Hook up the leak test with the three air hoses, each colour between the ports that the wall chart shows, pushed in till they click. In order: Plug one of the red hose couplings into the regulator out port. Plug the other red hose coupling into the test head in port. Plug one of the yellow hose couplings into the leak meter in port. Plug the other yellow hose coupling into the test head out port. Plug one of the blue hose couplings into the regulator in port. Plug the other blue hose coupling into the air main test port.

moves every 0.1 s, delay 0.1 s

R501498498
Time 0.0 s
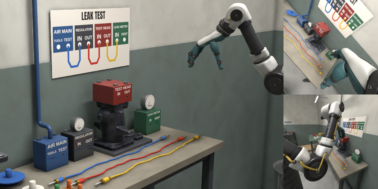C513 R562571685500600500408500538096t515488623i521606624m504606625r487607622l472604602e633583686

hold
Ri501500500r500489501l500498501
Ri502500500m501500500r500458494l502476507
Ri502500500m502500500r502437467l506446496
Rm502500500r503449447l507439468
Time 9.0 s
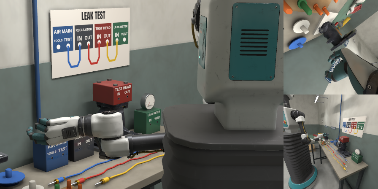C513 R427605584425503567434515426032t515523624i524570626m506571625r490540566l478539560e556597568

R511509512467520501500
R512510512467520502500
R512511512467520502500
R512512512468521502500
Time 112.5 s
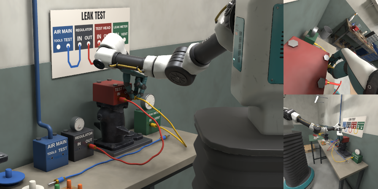C513 R495599674502600498579499562007t510536624i526556626m506559627r490543556l478542551e534559605

R497497501
R498496499
R496496499
R494496500
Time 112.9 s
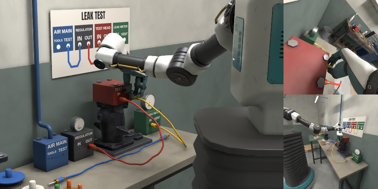C513 R495599674502600498579499562007t511536624i526556626m506559627r490543556l478542551e535559605

R494496501
R493495502
R492496503
R491497504t511547471i491472486m498473483
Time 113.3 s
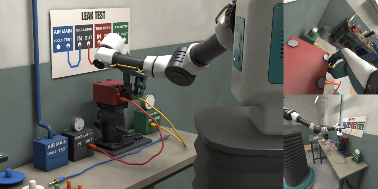C513 R495599674503600498579499561007t510536624i526556626m506559627r490543556l478542551e533558605

R489497504
R486497504
R485496504
R483496505
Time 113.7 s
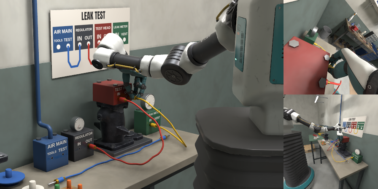C513 R494599674504600498579499561006t509538623i526557627m505560627r490543556l478542551e529557603

R483496507
R482496509
R486497507
R489496504
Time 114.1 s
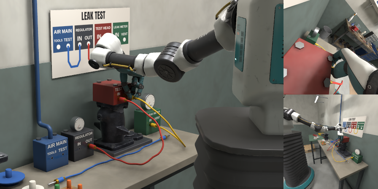C513 R492599676504600497580498561006t509538623i526558627m505561627r490543556l478542551e524555602

R496496502
R502496500
R505497498
R505497497
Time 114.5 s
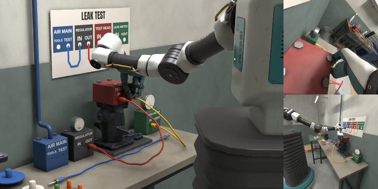C513 R493599676502600499579499562006t511537623i526557627m506560627r490543556l478542551e530558604

R504497497
hold
hold
Rt510546472i490470485m498472483
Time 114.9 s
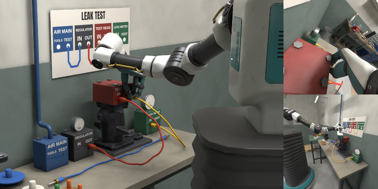C513 R493599676501600499578500562006t511537624i527557627m506559627r490543556l478542551e533558605

Rt509541478i492475488m498476486r500499501l501499501
R503497499t506519491i496491495m499490493r500498504l501498503
Rt504495500i499508499m500507498r500498508l501498506
Rt503487501i499513499m500511499r500498508l501498507
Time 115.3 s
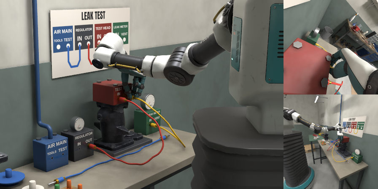C513 R493599676501600499578500562010t512535624i525559626m506560625r490541560l479540554e533558605

R503495499t503486501i499514499m500513500l500499505
R503495498t502489500i499508499m500507500r500499503
R503492497t500496500i499502500m500502500l500500501
R505488495t500501500r500500501
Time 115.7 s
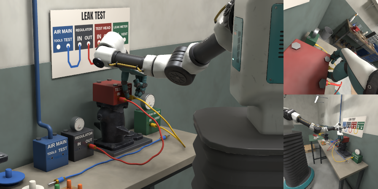C513 R494597675501600499578499563035t515522624i524571625m506571625r490540566l478539559e534558606

R507482493
R510479492500499500500
R508482494501493499500
R505487497503486497500
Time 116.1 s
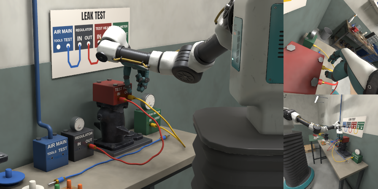C513 R497591674502600500576499565033t515523625i523571626m506571625r490540566l479539559e542557610

R500490495505476494500
R497489489506470492500
R489492474507465491500
R481496458506462492500
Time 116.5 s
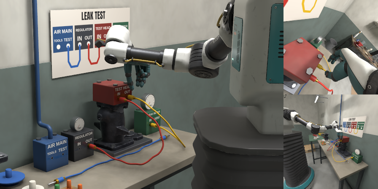C513 R495587670510599511545486588033t515523625i523571626m506571625r490540566l479539559e556554615

R472508444503463496500
R468519437499466501500
R474540440495471503500
R484555448493475503500
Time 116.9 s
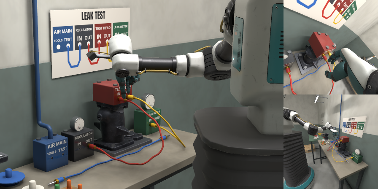C513 R485595647505599516500484599033t515523625i523571626m506571625r490540566l479539559e563561612

R496567456491479502500
R503569460491482501500
R508561466493486500500
R508552471494488500500
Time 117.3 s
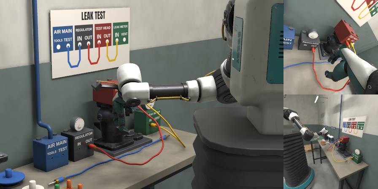C513 R485622631502600505475495597033t515523625i523571626m506571625r490540566l479539559e572576600

R506535479496491501500
R505524485497494501500
R503511492
hold
